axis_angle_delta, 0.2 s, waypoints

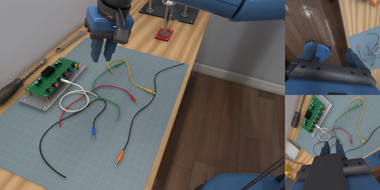R 483 -552 153, 21 -21 -96, -98 1 -22, 24. L 526 -38 263, 14 -9 -99, 19 -97 12, 94. Camera 625 -123 477, -37 -58 -73, -87 50 5

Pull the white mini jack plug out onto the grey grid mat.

right position: 3.8 -2.5 0.2; rotation: -0.35 0.17 0.92 20.7
left position: 0.0 0.0 0.0
